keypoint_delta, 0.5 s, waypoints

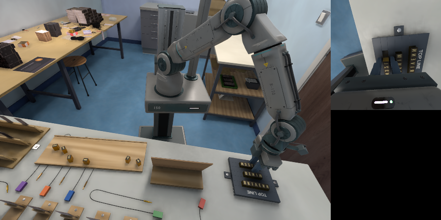R 381 547 312, 0 100 0, -15 0 -99, 25. Base. Camera 1381, 4 66 75, 100 -6 0

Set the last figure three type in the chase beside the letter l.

R488482503501501499497501500 B500500500
